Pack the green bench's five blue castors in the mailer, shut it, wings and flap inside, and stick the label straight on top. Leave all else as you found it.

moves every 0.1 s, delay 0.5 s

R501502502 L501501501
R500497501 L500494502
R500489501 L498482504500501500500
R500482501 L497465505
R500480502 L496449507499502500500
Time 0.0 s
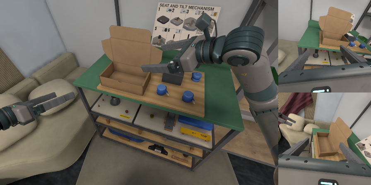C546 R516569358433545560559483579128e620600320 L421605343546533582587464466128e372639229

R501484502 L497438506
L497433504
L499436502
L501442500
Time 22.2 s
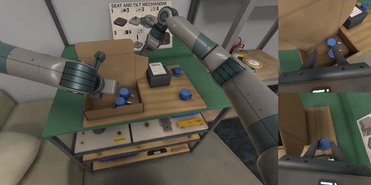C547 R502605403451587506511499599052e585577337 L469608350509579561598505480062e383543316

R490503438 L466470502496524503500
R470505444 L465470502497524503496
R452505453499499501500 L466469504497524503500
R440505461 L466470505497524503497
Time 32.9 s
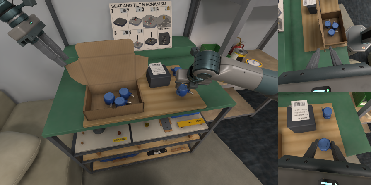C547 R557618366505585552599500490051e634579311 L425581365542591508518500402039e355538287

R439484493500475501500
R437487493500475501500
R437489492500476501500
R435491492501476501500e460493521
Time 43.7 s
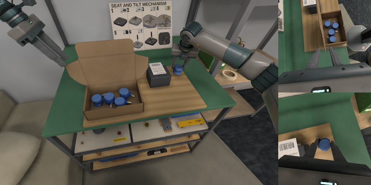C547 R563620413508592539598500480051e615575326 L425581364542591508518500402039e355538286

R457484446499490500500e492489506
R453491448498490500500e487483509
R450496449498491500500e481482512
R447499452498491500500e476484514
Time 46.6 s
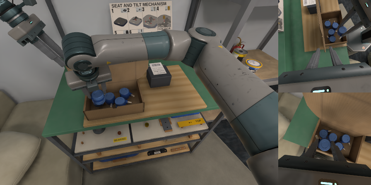C547 R458605341485592536592500539051e549553340 L425581364542591508518500402039e356538287

R502512499
R502526499
R502540499
R501547499
R501546499
R500540499
R501527499
R501516499501500501514
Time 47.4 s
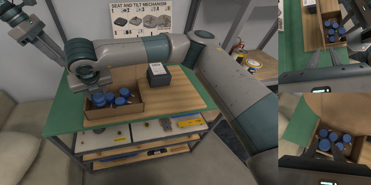C547 R458610341485592536592500539051e549555341 L425581364542591508518500402039e356538287

hold
hold
R501501498500500500500
hold
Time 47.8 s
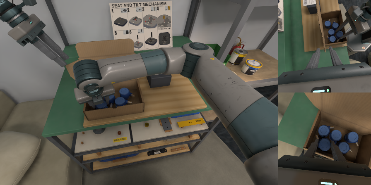C547 R458624341485592536592500539051e549565340 L425581364542591508518500402039e356538287

hold
R501490499
R503478500500499500500
R509467504500494500500
R518462508500488500500
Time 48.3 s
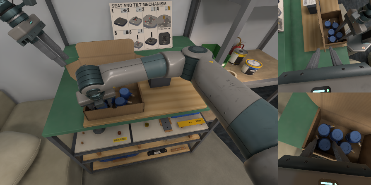C547 R458627341484592537592500539065e550567340 L425581364542591508518500402039e355538287

R528461513500483500500
R536460517500479500496
R541461519500477501500
R543462521500477501496
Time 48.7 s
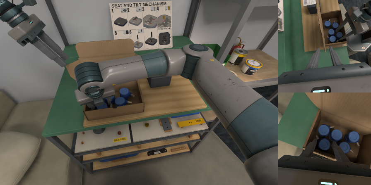C547 R458623341484592537592500540065e550566340 L425581364542591508518500402039e356538287

R544463521500477501500
R544464522500477500496
R544465522501477500500
R543466522501476500496
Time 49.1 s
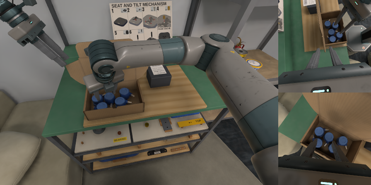C547 R467610346478592533583500556061e561558341 L425581364542590508518500402039e355538287

R543468522500476500500
R541468523500476501496
R539470523500476501500
R537472524501476501497
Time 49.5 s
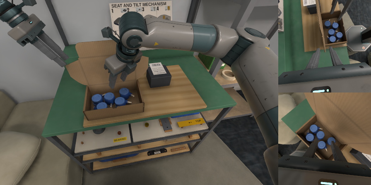C547 R480598353469592526565500576053e582553340 L425581364542590508518500402039e355538286

R534475525501477501500
R531479527501477500500
R527485529500477500500
R524491530500476500500
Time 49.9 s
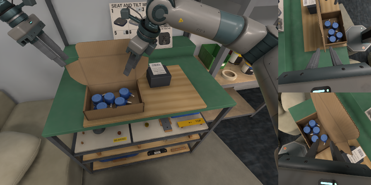C547 R493587361463591517543500590045e597551336 L425581364542591508518500402039e355538286

R519500529500476501500
R515506525501477501497
R511510518501481501500
R507511512501485501500
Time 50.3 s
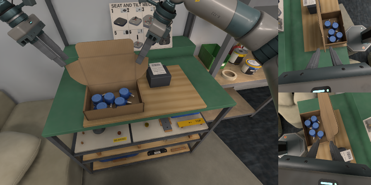C547 R504579369459591507518500598042e604550333 L425581364542591508518500402039e355538286

hold
R502505502
hold
hold
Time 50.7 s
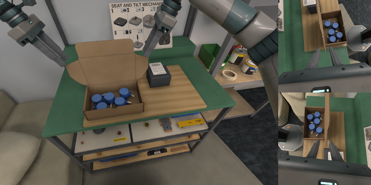C547 R510578379458591496492501600039e602551334 L425581364542591508518500402039e355538286

hold
hold
R502500500 L502500501 B499500501
R504500502 L504500504 B497500503
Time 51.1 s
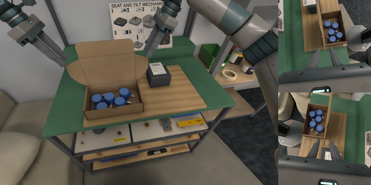C547 R511581381458590492482500598039e599553335 L425581364542591508518500402039e355538286

R506500504 L506500507500501500500 B495499504
R508500506500501500500 L508500511 B493499506
R511500509500502500500 L510500515500502500500 B491499508
R513501512 L511500518500502500500 B489499509
R514500514500503500500 L512500521500503500500e519494522 B487499510
R516500515500503500500 L515500523501503501500 B486499511
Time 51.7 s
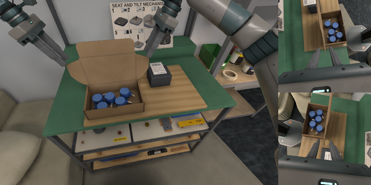C547 R512581382458590492482500598039e600553335 L425581365542591508518500402039e355538287

R518500516501504500500 L516500526501503501500 B486499512
R519501517 L518500528501503500500 B485499513
R520501518500503500500 L518501529500503500500 B485498513
R519501518500504499500 L518501529500503500500 B485498513
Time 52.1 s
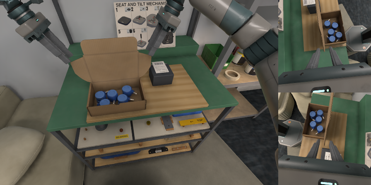C547 R515581385458590493483500599039e600552335 L428581370542590507516500401039e359538292

R518501519500504499500 L518501530500503500500 B485498513
R515502520500504499500 L515503531500503500500 B485499513
R511502521500503499500 L511505531500503499500 B485499513
R511503520500503499500 L510506530500503499500 B486499512
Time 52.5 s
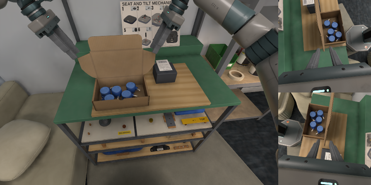C547 R520581391457590494487500599039e601552335 L432581379542591505513500401039e365536301

R513503517500503500500 L512504526500503500500 B488499510
R515501514500503500500 L515501522501503500500 B489499509
R514502513 L514501519 B491499508
R510501511500502500500 L509502516 B492499506
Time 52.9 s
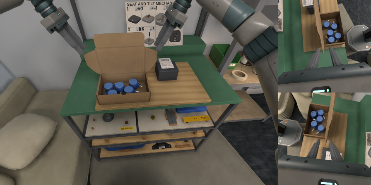C547 R524580399457590496491500600039e596551338 L436580390542591504509500400039e372536313

R506502509 L505502513500501500500 B495499504
R504502506 L503503509 B497500503
hold
hold
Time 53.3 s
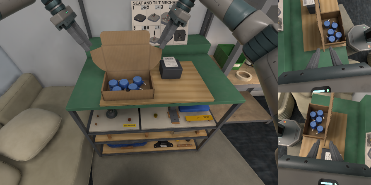C547 R529581403457590497494500600039e595550338 L441581398542591502505500400039e382537319

hold
hold
R497506501500500500497 L501507501500500500497
R494512501 L503512502
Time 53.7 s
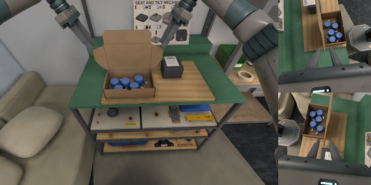C547 R531581406457590498496500600039e594549338 L443581402542591502504500400039e387537322

R492518501500500500497 L506518502500500500497
R490520502 L507521503500500500497
R490521502500500499497 L508522502500500500497
R490521501 L508522502500500500497
R490520501500500499497 L507520502500500500497
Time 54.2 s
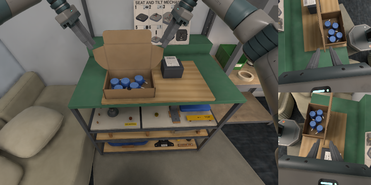C547 R531581406457590498496500600036e595549337 L443581402542591502504500400038e388537322

R492517501 L506517502500499500497
R494512501500502500497 L504512502500498500497
R496507500500504500500 L501508500499496500497
R498503499500508500497 L500504499500492499497
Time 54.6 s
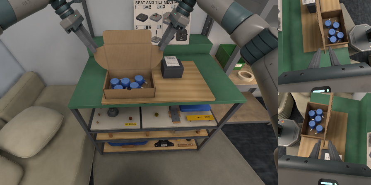C547 R529586406457590498496500600030e594552338 L446586402542591502504500400032e388540322

R499502497500512500500 L500502497500488499497
R499501496500517500497 L499501496500483500497
R498501495500521500500 L500501495500479500497
R497501494500524500497 L501501495500476500497
